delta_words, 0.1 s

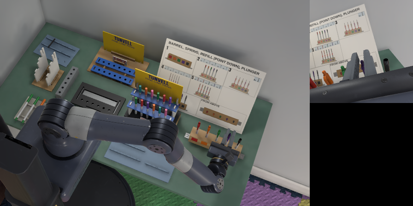R 355 1533 773, 39 0 92, 92 0 -39, 13. Base. Camera 1689, 3 86 51, 100 -4 0

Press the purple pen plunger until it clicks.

R up 8 near 1 tipaway 0 B500500500
